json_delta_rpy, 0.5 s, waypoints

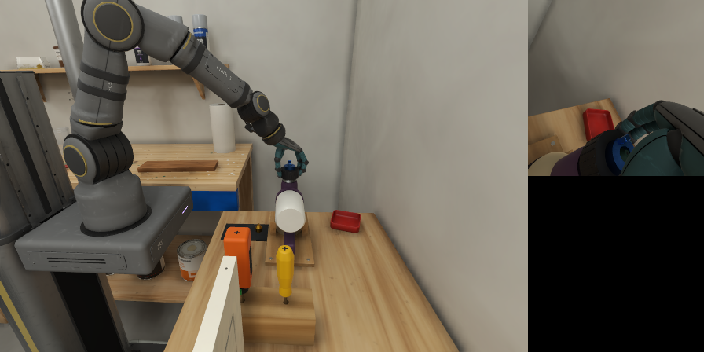R 466 194 209, -1 -1 -100, 91 41 -2, 45, tips 13 11 104, 17 68 105, 3 68 105. Base. Camera 452 -500 486, -8 92 -38, 100 8 -2

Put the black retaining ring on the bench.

{"arm": {"position": {"x": 2.1, "y": -0.4, "z": 2.2}, "rotation": {"roll": 0.6, "pitch": -0.6, "yaw": 62.3}, "grip": 0.34, "thumb": {"thumb_x": 4.2, "thumb_y": 46.0, "thumb_z": -19.6}, "index": {"index_x": -0.7, "index_y": -32.3, "index_z": -9.8}, "middle": {"middle_x": 0.9, "middle_y": -18.2, "middle_z": -4.7}}, "base": {"forward": -0.1, "left": -0.1, "turn_left": 0.0}}
